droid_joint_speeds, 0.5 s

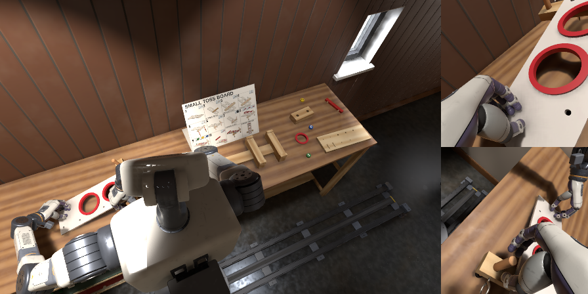R joints 50 2 -83 86 52 -72 -11, 380 139 157, 1 -30 -95, -2 95 -30, 34, tips 15 22 124, 24 71 126, 6 71 125, -10 41 66, -21 40 59. L joints 14 41 -16 51 103 -52 -71, 505 423 39, 1 -29 -96, -87 46 -15, 14, tips 15 -33 124, 21 -61 125, 4 -61 125, -12 -62 121, -27 -64 109. Torso joints 900. Base. Camera -193 29 1362, 47 -27 -84, -42 -91 6

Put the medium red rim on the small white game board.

[0.04, -0.02, 0.03, 0.04, 0.02, -0.07, 0.04, 0.64, 0.000, 0.000, 0.000, 0.000, 0.000, 0.000, 0.000, 0.000, 0.000, 0.000, 0.000, 0.000, 0.000, 0.000, 0.000, 0.00, 0.00, 0.00, 0.00, 0.00, 0.00, 0.00, 0.85, 0.000, 0.000, 0.000, 0.000, 0.000, 0.000, 0.000, 0.000, 0.000, 0.000, 0.000, 0.000, 0.000, 0.000, 0.000, 0.000, 0.000, 0.000, 0.000]
